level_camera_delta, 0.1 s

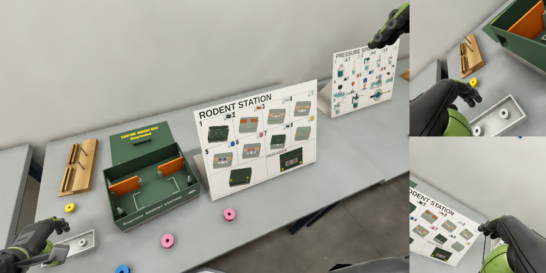R 308 150 287, 0 100 0, -20 0 98, 96, tips 15 -12 123, 21 106 124, 4 106 125, -13 107 122, -28 104 102. L -373 574 127, -1 100 1, 37 1 -93, 61, tips 15 -9 124, 24 -85 125, 6 -85 125, -10 -41 66, -21 -39 60. Base. Camera 627, 0 76 66, 100 0 0

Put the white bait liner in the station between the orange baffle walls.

R500500500 L502520500500499500500t500500500i500500500m500500500r500500499l500499499 B500500500
